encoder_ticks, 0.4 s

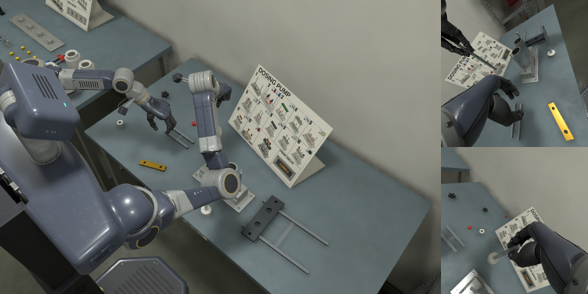R joints 4 69 -43 77 32 -94 26, 595 4 1166, 0 0 -100, 95 31 0, 2, tips 14 37 124, 24 55 126, 6 54 124, -10 42 56, -22 42 51. L joints 60 83 -95 106 93 -51 -18, 451 145 1053, -1 0 -100, -51 86 0, 32, tips 15 -23 124, 24 -70 126, 6 -70 125, -9 -40 66, -22 -39 59. Torso joints 690. Base. Camera -69 -629 2123, 45 41 -79, 67 -74 0
2088,2831,1563,2929,2411,984,2345,2,14,37,124,24,55,126,6,54,124,-10,42,56,-22,42,51,2736,2995,962,3254,3103,1469,1848,32,15,-23,124,24,-70,126,6,-70,125,-9,-40,66,-22,-39,59,690,0,0,2048

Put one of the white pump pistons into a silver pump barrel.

2207,2820,1626,3080,2507,873,2255,0,17,49,121,22,46,123,6,51,123,-11,42,56,-22,42,51,2736,2996,963,3254,3103,1468,1849,32,15,-23,125,24,-70,126,6,-71,125,-10,-40,67,-22,-39,59,689,0,0,2048
